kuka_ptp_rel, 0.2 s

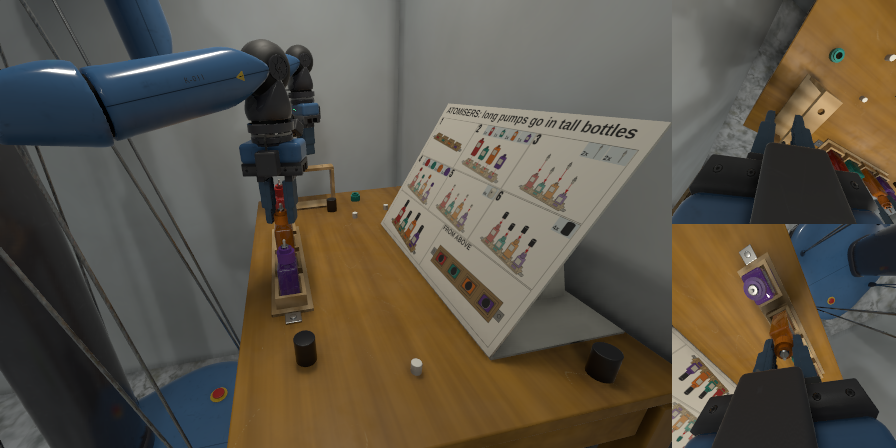R joints -34 -8 107 0 -99 141, 331 -44 117, -1 0 -100, -96 29 1, 26. L joints 23 2 103 0 -105 0, 416 357 151, 0 0 -100, 39 -92 0, 26. Torso joints 783. Base. Camera 341 -562 315, 14 91 -40, 98 -18 -5

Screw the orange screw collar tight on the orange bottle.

R: PTP_REL {A1 -0.25, A2 0.04, A3 0.00, A4 -0.33, A5 -0.04, A6 19.44}
R: GRIP(0.0)
